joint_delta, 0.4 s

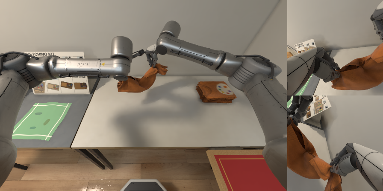R joints 77 40 -61 92 63 -67 20, 759 -56 233, 11 -14 -98, 70 71 -2, 0, tips 17 41 135, 26 55 136, 7 57 136, -11 52 130. L joints 78 47 -71 122 54 -106 124, 635 112 225, 6 -8 -99, -80 -60 0, 1, tips 17 -39 135, 25 -55 136, 7 -57 136, -11 -52 131. Torso joints 682. Base. Head 0 46. Camera 137 0 601, 69 0 -72, 0 -100 0

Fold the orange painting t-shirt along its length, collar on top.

R493498493499492509502500t502520492i496489496m499494497r500500500 L491498492498488507503499t502481493i497510497m499506497r500500500 T545 B500500500
